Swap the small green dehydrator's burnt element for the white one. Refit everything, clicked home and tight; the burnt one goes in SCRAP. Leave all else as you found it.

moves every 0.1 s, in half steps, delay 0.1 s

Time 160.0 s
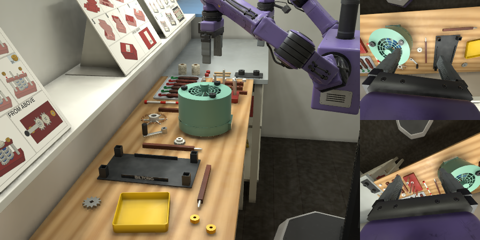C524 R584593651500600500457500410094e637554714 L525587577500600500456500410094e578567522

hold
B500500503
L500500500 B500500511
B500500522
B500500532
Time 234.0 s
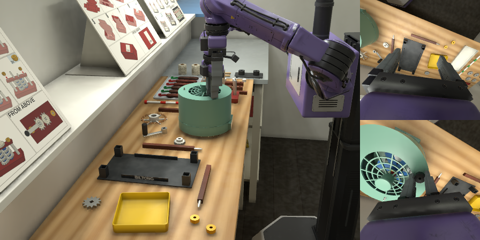C524 R526630600500600500537500407026e561571676 L523588522500600500493500400094e594567491

hold
hold
hold
R499500502498526499500
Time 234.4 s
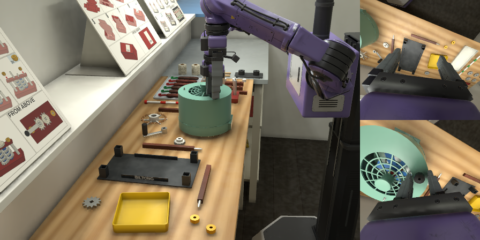C524 R527630600499600500537501407039e561571676 L524588522500600500493500400094e594567491

R499500502498570499500
R499500502500606500500
R500498500500622500500
R501498498500626500500
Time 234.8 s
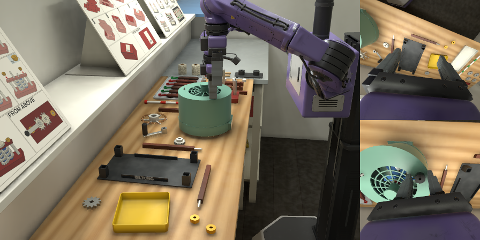C524 R527630600500600500480500402039e561571676 L524588522500600500493500400094e594567491

R500500500500626500500
R502500501500626500500
R501500503500626500500
R500500500500626500500
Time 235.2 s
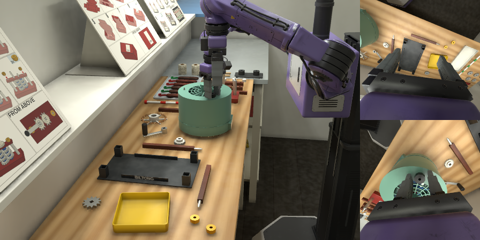C524 R527630600500600500413500450039e561572676 L523588522500600500493500400094e594567491

R500500500500626500500
R500500500500626500500
R500500500500626500500
R500500500500626500500
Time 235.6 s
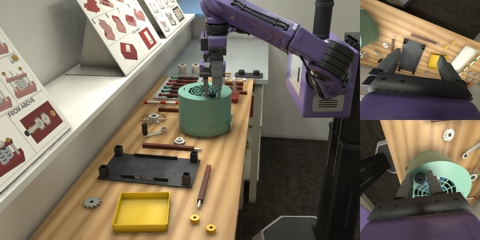C524 R527630600500600500405500531039e560573677 L524588522500600500493500400094e594567491

R500500500499626502500
R500500500499626502500
R502500501500626500500
R502500501500626500500
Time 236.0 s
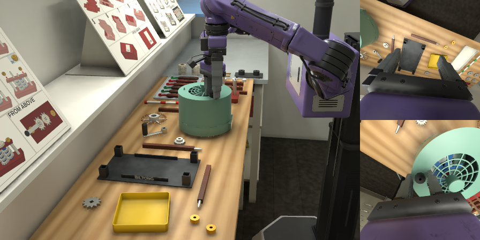C524 R527630600500600500459500591039e560574677 L524588522500600500493500400094e594567491

R500500500500626500500
R500500500500626500500
R500500500500626500500
R502500501500626500500
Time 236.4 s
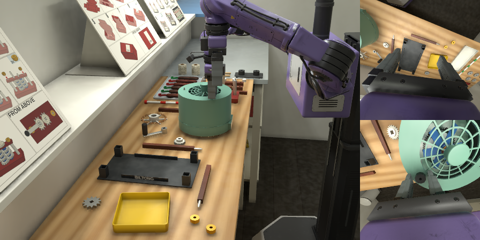C524 R527630600500600500541500591039e559575677 L524588522500600500493500400094e594567491

R500500500500626500500
R500500500500626500500
R499500502501626498500
R499500502500602500500
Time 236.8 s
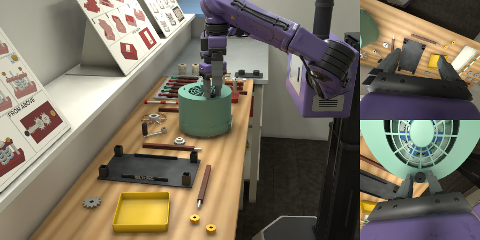C524 R527630600500600500595500531039e559577678 L524588522500600500493500400094e594567491

R500500500500556500500
R502500501500520500461
hold
hold
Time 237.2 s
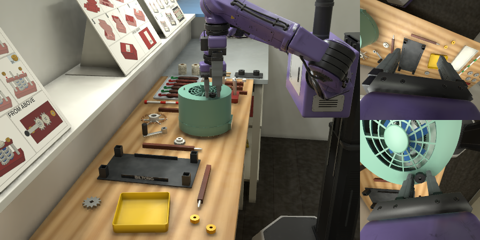C524 R527630600500600500600500506026e558578678 L524588522500600500493500400094e594567491

hold
R500498500500474500500
R500498500500430500500
R500498500500392500500
